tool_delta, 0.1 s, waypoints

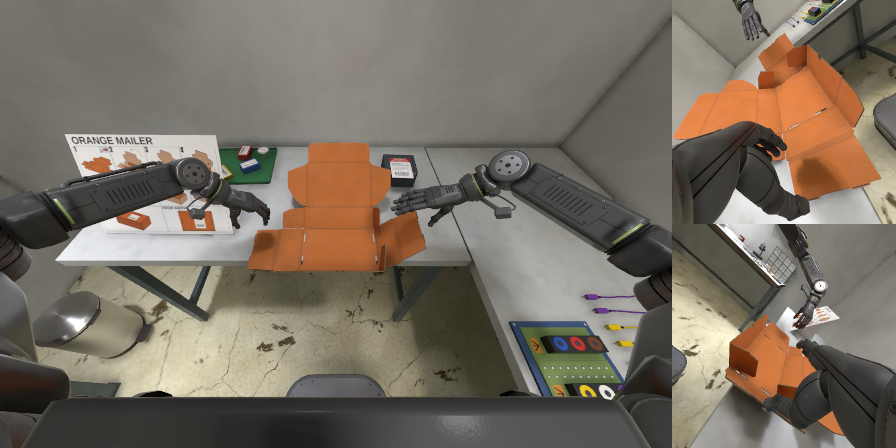R 229 449 366, -17 99 2, -98 -17 8, 81, tips 20 23 103, 22 120 81, 4 128 87, -15 122 81, -32 103 72. L -238 495 392, -9 100 -3, -95 -10 -30, 60, tips 12 -3 104, 18 -76 105, 4 -76 105, -11 -76 102, -23 -77 91. Base. Head 0 52. Camera 1449, 0 78 62, 100 0 0

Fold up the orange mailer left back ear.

R500511499499500500500t500500500i500500500m500502497r500501499l500500500 L495511499499500499501t500500500i500501500m500500500r500500500l500500500 B500500500 E503498
